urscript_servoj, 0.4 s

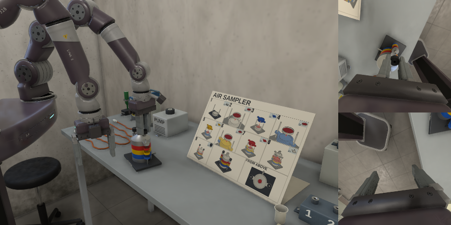R joints -24 20 24 121 0 15 87, 332 -67 148, 0 0 -100, 89 46 0, 92. L joints -11 31 24 90 0 35 146, 470 114 158, 0 0 -100, -70 -71 0, 24. Torso joints 812. Base. Camera 557 -794 523, 1 95 -31, 100 -2 -3
servoj([-0.4226, 0.3545, 0.4138, 2.1058, -0.0002, 0.2618, 1.5194]) # right
rq_move(6) # right
servoj([-0.1837, 0.5415, 0.4194, 1.5687, -0.0028, 0.6132, 2.5493]) # left
rq_move(190) # left
set_torso([0.812])
set_base([0.000, 0.000, 0.0000])

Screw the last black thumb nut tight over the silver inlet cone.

servoj([-0.1952, 0.5709, 0.4163, 1.5414, -0.0024, 0.6121, 2.5597]) # left
rq_move(204) # left
